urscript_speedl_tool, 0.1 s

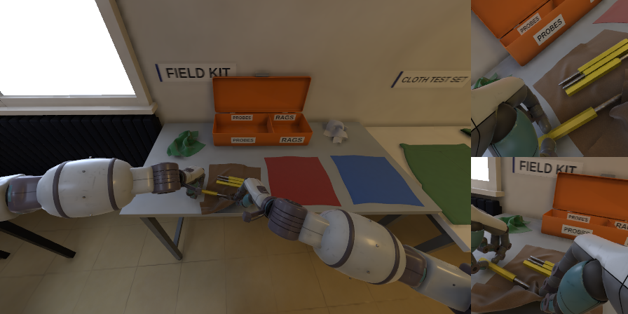R 14 579 347, -44 88 18, -1 -20 98, 0, tips 20 48 154, 31 63 155, 6 63 154. L -161 621 416, 0 100 -1, -22 -1 -98, 1, tips 24 -41 133, 27 -70 136, 8 -55 79. Base. Head 0 45. Camera 1447, 0 71 71, 100 0 0

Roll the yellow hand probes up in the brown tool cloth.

speedl(in_tool([0.000, 0.000, 0.000, 0.00, 0.00, 0.00]), a=5) # right
rq_move(255) # right
set_thumb([0.000, 0.000, 0.000]) # right
set_index([0.000, 0.000, 0.000]) # right
set_middle([0.000, 0.000, 0.000]) # right
speedl(in_tool([-0.011, -0.003, 0.000, 0.00, 0.00, 0.00]), a=5) # left
rq_move(255) # left
set_thumb([0.000, 0.000, 0.000]) # left
set_index([0.000, 0.000, 0.000]) # left
set_middle([0.000, 0.000, 0.000]) # left
set_base([0.000, 0.000, 0.00])
set_head([0.00, 0.00])
